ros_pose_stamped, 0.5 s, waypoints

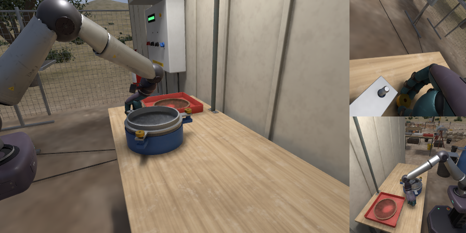R 539 107 819, 0 0 -100, -45 90 0, 18, tips 15 31 124, 24 65 125, 6 63 125, -10 40 63, -21 39 57. Base. Camera 243 -674 1162, 50 77 -39, 83 -56 -4
pose: {position: {x: 0.5394, y: 0.1072, z: 0.8185}, orientation: {x: 0.229, y: -0.973, z: -0.001, w: 0.000}}
gripper: {position: 0.0178}
thumb: {thumb_x: 0.0148, thumb_y: 0.0312, thumb_z: 0.1238}
index: {index_x: 0.0237, index_y: 0.0647, index_z: 0.1255}
middle: {middle_x: 0.0059, middle_y: 0.0631, middle_z: 0.1251}
ring: {ring_x: -0.0101, ring_y: 0.0403, ring_z: 0.0634}
little: {little_x: -0.0210, little_y: 0.0391, little_z: 0.0570}
base: {forward: 0.0000, left: 0.0000, turn_left: 0.000}

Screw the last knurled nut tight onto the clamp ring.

pose: {position: {x: 0.5357, y: 0.1007, z: 0.8844}, orientation: {x: 0.268, y: -0.963, z: -0.001, w: 0.001}}
gripper: {position: 0.0032}
thumb: {thumb_x: 0.0169, thumb_y: 0.0508, thumb_z: 0.1171}
index: {index_x: 0.0217, index_y: 0.0537, index_z: 0.1215}
middle: {middle_x: 0.0059, middle_y: 0.0532, middle_z: 0.1211}
ring: {ring_x: -0.0101, ring_y: 0.0403, ring_z: 0.0585}
little: {little_x: -0.0209, little_y: 0.0394, little_z: 0.0542}
base: {forward: 0.0000, left: 0.0001, turn_left: 0.000}
